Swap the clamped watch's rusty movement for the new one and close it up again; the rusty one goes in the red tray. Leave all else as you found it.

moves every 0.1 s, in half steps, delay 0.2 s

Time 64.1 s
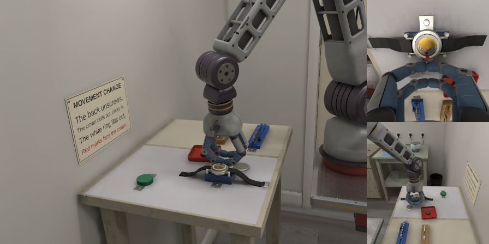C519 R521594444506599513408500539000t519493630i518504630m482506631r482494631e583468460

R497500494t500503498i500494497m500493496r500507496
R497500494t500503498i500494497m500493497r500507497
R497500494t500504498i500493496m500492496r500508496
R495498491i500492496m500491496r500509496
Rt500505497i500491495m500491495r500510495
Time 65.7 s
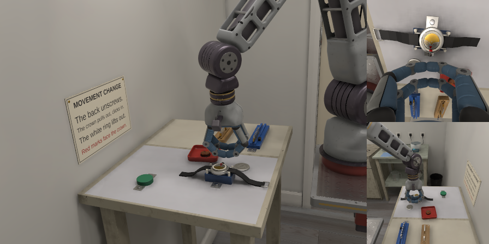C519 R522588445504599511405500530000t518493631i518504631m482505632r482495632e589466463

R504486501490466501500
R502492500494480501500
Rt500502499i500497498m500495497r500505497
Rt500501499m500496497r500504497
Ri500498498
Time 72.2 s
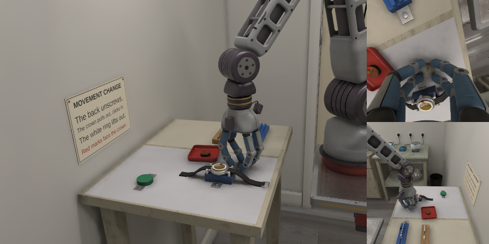C519 R530593444499600500571501430012t519487646i518515647m482515647r482483647e594464465

R464466469500430498500
R458486466500424498500
R456500464500424500500
R458500466498426500500
R466508471498442500500
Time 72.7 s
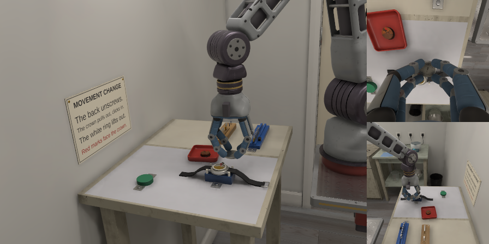C519 R523583438500600501596500472012t519487646i518515647m482515647r482483647e594464465

R475512478500462500500
R485510488500480502500
R495504495
hold
hold
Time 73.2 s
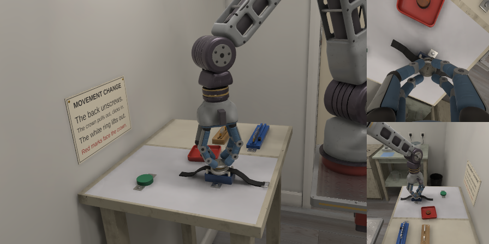C519 R515585431500600500599500517012t519487646i518515647m482515647r482483647e586467460

R502502500
R502504500500502498500
R502506500
R500508502
R500510502
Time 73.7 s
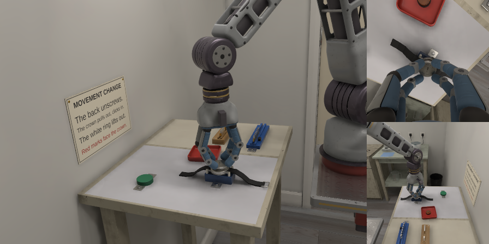C519 R515585431500600500599500517012t519487646i518515647m482515647r482483647e586467460

R500510500
hold
R500500500
hold
hold
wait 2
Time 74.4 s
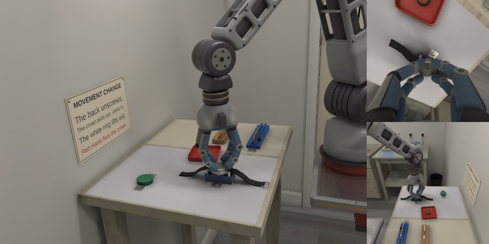C519 R515586431500600500599500517012t519487646i518515647m482515647r482483647e585467460

hold
R500500500502516500500
R500502500502534500500
R500502500502556500500
R500502500502574500500
R500502500502588500500
R500502500502598500500
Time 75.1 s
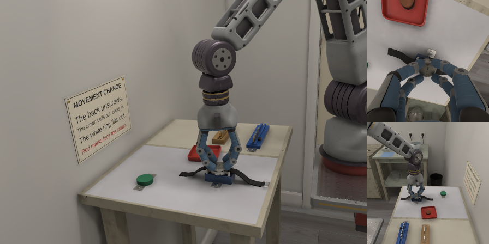C519 R515586431500600500599500487012t519487646i518515647m482515647r482483647e585467460

R500502500502602500500
R500502500502602500500
R500502500502602500500
R500502500502604500500
R500502500502604498500
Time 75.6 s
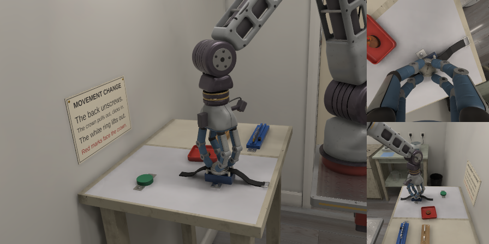C519 R515586431500600500552500414012t519487646i518515647m482515647r482482647e585467460

R500502500502604498500
R500502500502602500500
R500502500502602500500
R500502502500602500500
R500502502500604500500
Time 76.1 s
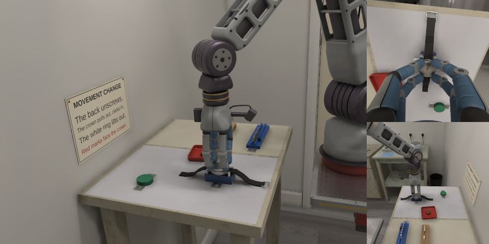C519 R515587431499600500462500408012t519487646i518515647m482515647r482482647e585467460

R500502502500604498500
R500502500500604498500
R500502500502602500500
R502502500502602500500
R502502502500604500500
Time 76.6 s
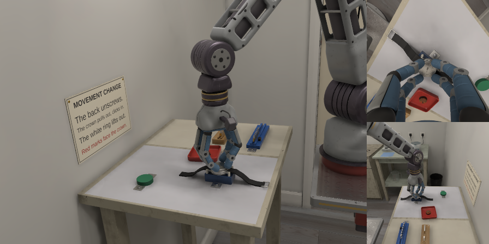C519 R515587431500600500405500468012t519487646i518515647m482515647r482482647e585468460

R502502502500604500500
R502502502500602500500
R502502500500602500500
R502502500500604500500
R502502500500604500500
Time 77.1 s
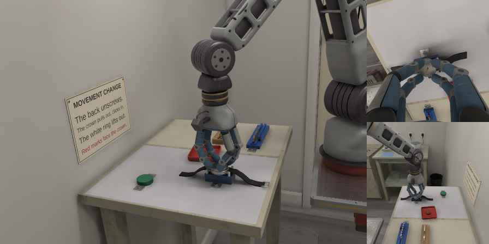C519 R515587431500600500423500564012t519487646i518515647m482515647r482483647e585468460

R502502500502602500500
R502502500502602500500
R502502500500604500500
R502502500500604500500
R502502500502604500500
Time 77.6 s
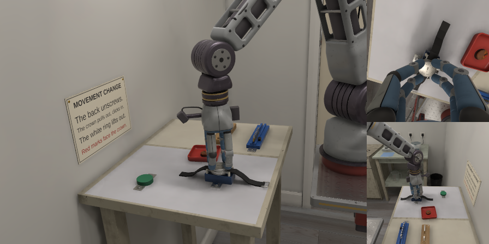C519 R515587431500600501506499600012t519487646i518515647m482515647r482483647e585468460

R502502500502598500500
R502502500502578500500
R500502500500552500500
R500502500500526500500
R500502500502510500500
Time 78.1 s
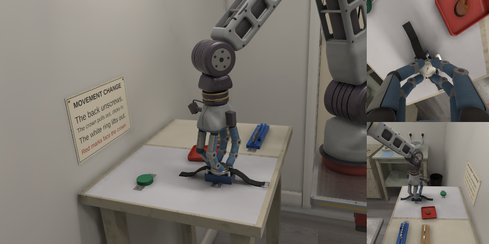C519 R515587431500600500577500563012t519487646i518515647m482515647r482483647e585467460

hold
hold
R500502500500498500500r500522491
Rt499508496i500485493m500486494r500516494
Rt499499499i500497498m500497498r500505498
Rt499493500i500505499m500505499r500497499
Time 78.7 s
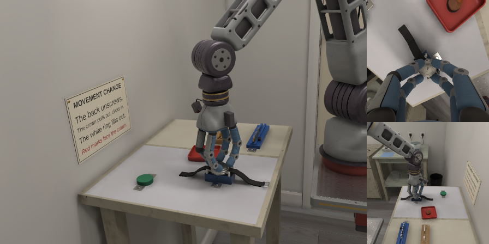C519 R515587431500600500582500557012t519487646i518515647m482515647r482483647e585467460

Rt499492501i500507500m500507500r500496500
Rt499492501i500507500m500508500
R500500500i500504501m500504501
Rt500499500i500501500m500501500r500499500
R500498500500498500500t500501500
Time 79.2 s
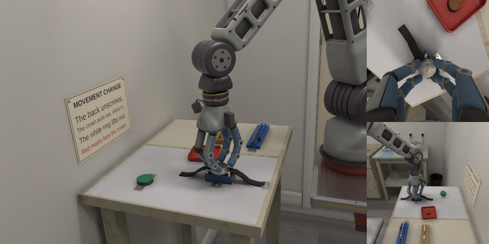C519 R515587431500600500582500557025t518479647i518520646m482520646r482480646e585468460

R500498500500484500500m500499500
R500496500500466500500
R500498500500438500500
R498498500498414500500
R500500500498402500500
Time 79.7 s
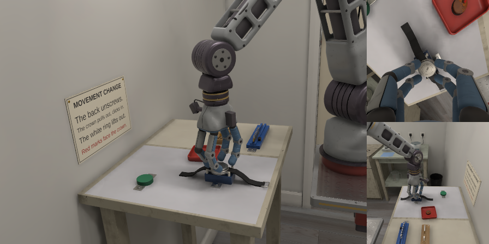C519 R515586431500600500574500567026t518479647i518521647m482521646r482479646e585467460

R500500500498398500500
R500500500500398500500
R500500500500398500500
R500500500500398500500
R500500500498400500500
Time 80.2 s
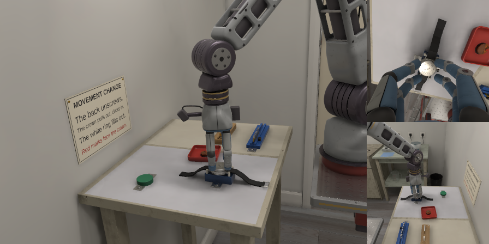C519 R515586431500600500498500600026t518479647i518521646m482521646r482479646e585467460

R500500500498400500500
R500500500500398500500
R500500500500398500500
R500500500500400500500
R500500502500400500500
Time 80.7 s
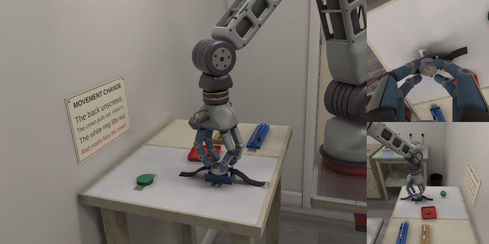C519 R515586431500600500419500559026t518479647i518521646m482521646r482479646e585467460

R498500500500398498500
R498500500500398498500
R498500500498398500500
R500500500498398500500
R500500500500400500500
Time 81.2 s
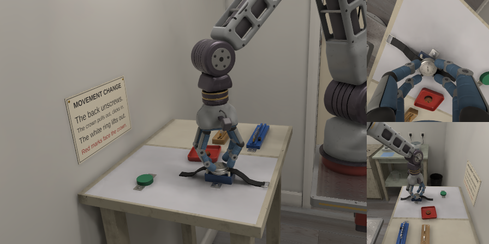C519 R515586431500600501402500480026t518479647i518521646m482521646r482479646e585467460

R500500500500400500500
R500500500500402500500
R500500500500416498500
R500500498500438498500
R498502500500466500500
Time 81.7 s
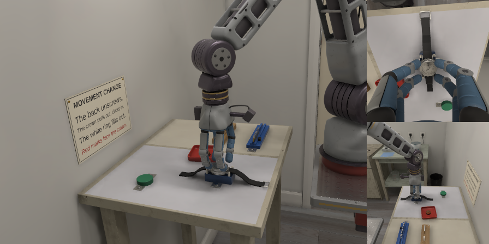C519 R515586431500600500465500406026t518479647i518521646m482521646r482479646e585467460

R500500500
hold
hold
R500504500t500502500i500499500m500499500r500501500
Rt500505500i500495500m500495500r500505500
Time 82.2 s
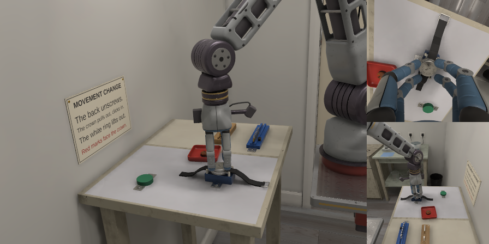C519 R515586431500600500494500400026t518479647i518521646m482521646r482479646e585467460

hold
R500500500t500505500i500495500m500495500r500505500
Rt500505500i500495500m500495500r500505500
Rt500505500i500495500m500495500r500505500
Rt500505500i500497500m500495500r500501500
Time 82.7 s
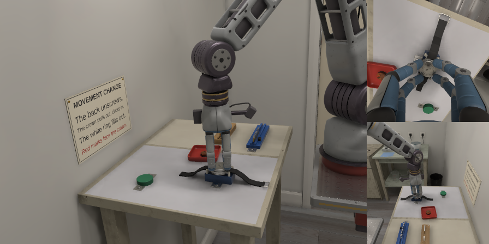C519 R515587431500600500493500400018t518483647i518518647m482517647r482483646e585468460

Rt500502499i500497499m500497499r500502499
Rt500507497i500489496m500490496r500510496
R500504500500502500500t500512494i500482492m500483492r500517493
R500502500500516500500t500515493i500478490m500478490r500522490
R500502500500532500500
R500502502500554500500
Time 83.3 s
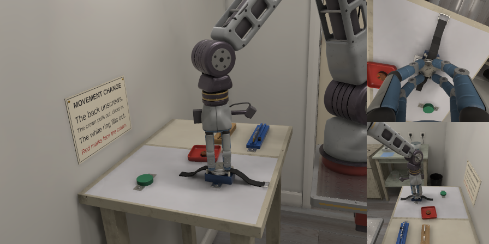C519 R515587431500600500492500400014t518487647i518516647m482515647r482484647e585468460

R500502502500574500500
R500502502500586500500
R500502502500594500500
R500502500500596500500
R502502500502596500500
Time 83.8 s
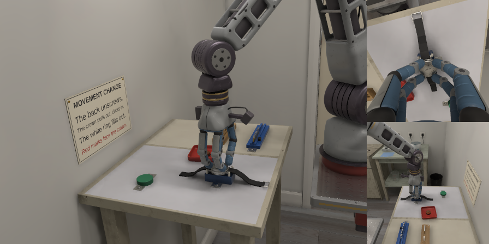C519 R515587431500600500437500422014t519487647i518516647m482515647r482484647e585467460

R502502500502598500500
R502502502500598500500
R502502502500596500500
R502502500500596500500
R502502500500596498500
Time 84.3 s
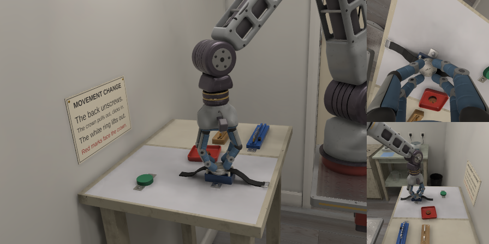C519 R515587431499600500400499499014t519487647i518517647m482515647r482484647e585467460

R502502500500596498500
R502502500502596500500
R502502500502596500500
R502502500500596500500
R502502500500592500500
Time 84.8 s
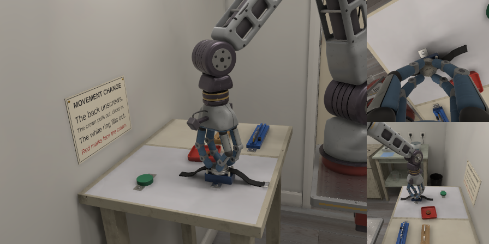C519 R515587431500600500435499576014t519487647i518517647m482515647r482484647e585467460

R502502500500574500500
R502502500500552498500
R502502500500528498500
hold
hold
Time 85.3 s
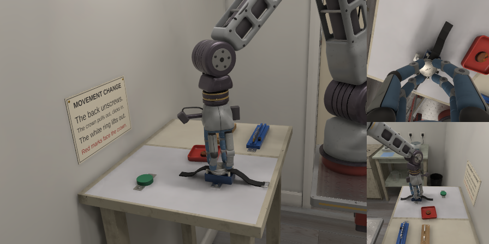C519 R515587431500600500495500600014t519487647i518516647m482515647r482484647e585467460

R502502500500514500500
R502502500500532500500
R502502500500540500500
R502502500500540500500
R502502500500540500500
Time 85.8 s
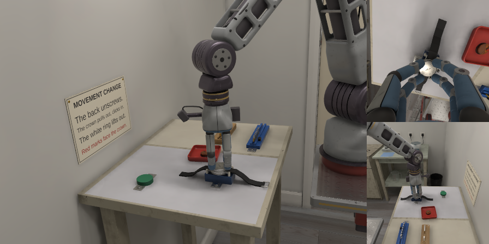C519 R515587431500600500511500599014t519487647i518516647m482515647r482484647e585467460

R502502498502538498500
R502502498502534498500
R502502500500530500500
R502502500500524500500
R502502500500518500500
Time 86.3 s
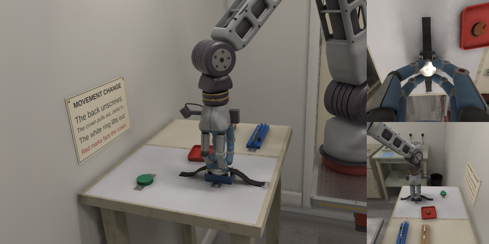C519 R515587431500600500543500590014t519487647i518516647m482515647r482484647e585468460

hold
hold
R500500500500500500500
hold
hold
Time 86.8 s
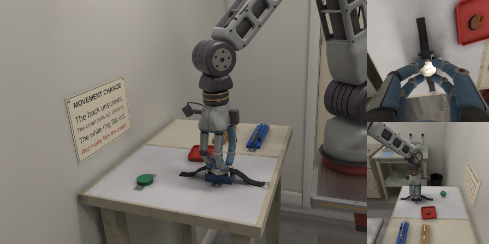C519 R515587431500600500551500586014t519487647i518516647m482515647r482484647e585467460

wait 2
Rt500510495i500483492m500483492r500517493
Rt500500498i500494497m500495497r500505497
Rt500492500i500504499m500506499r500495500
Rt499490501i500507500m500508500r500493500
Rt499490501i500508500m500509500r500492500
Rt500496500i500505500m500505500r500495500
Rr500498500
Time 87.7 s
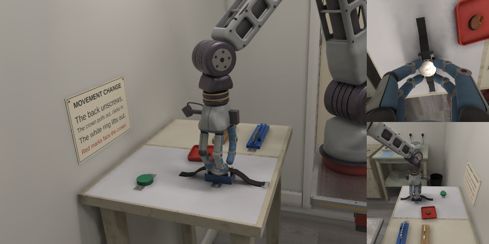C519 R515587431500600500551500586025t518479647i518520647m482520646r482480647e585467460

hold
hold
R502478500t500497500i500503500m500503500r500497500
R504454501502494502500t500493500i500506500m500507500r500493500
R512442504505470511500t500490500i500510500m500510500r500490500
R521446507509444521500t500489500i500511500m500511500r500489500
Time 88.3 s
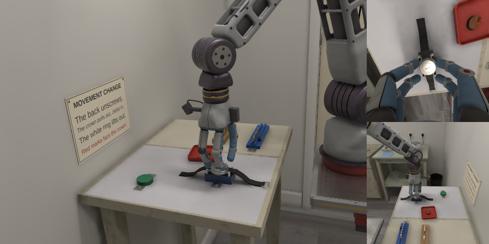C519 R515584431499600500551500586034t519475646i518525646m482525646r482475647e586467460

R529450510508430527500t500489500i500512500m500511500r500488500
R529456512504428529500t500490500i500511500m500511500r500489500
R527460512500428528500
R525462511498432526500
R521468511497444522500
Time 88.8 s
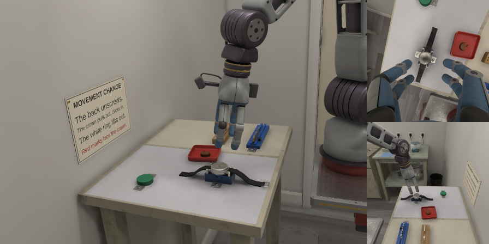C519 R520571433480598501506501600063t519460647i518539647m482539646r482461647e606462468

R515476508496458518500
R507488505497476510500
hold
hold
hold
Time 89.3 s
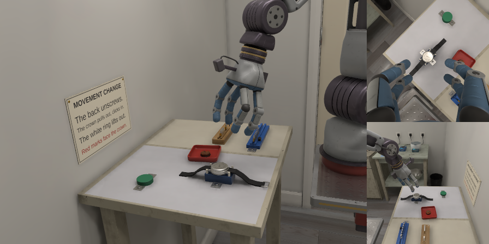C519 R525564435465593486462500592070t519457646i518543647m482543646r482457647e623462476

hold
hold
hold
hold
hold
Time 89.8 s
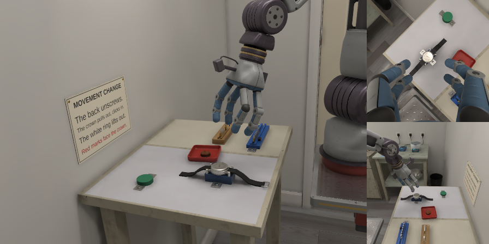C519 R525564435466593486462500592070t519457646i518543646m482543646r482457647e623462476

hold
hold
hold
hold
hold
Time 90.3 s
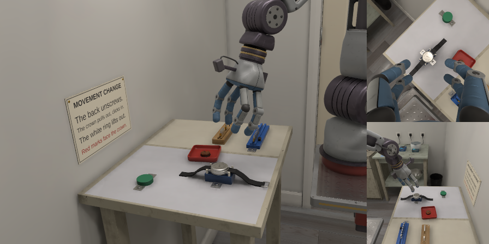C519 R525564435466593486462500592070t519457646i518543646m482543646r482457647e623462476

done
